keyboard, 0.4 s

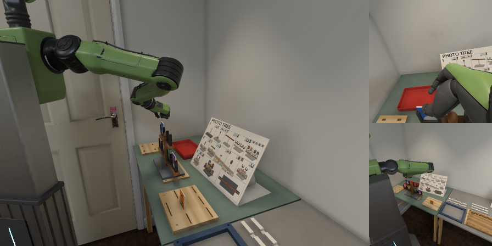R -131 260 1047, -11 74 66, 99 2 14, 14, tips 15 26 125, 16 67 125, 7 44 74, -10 40 66. Base. Camera 558, -1 28 96, 100 3 0

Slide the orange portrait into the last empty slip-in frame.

> r36
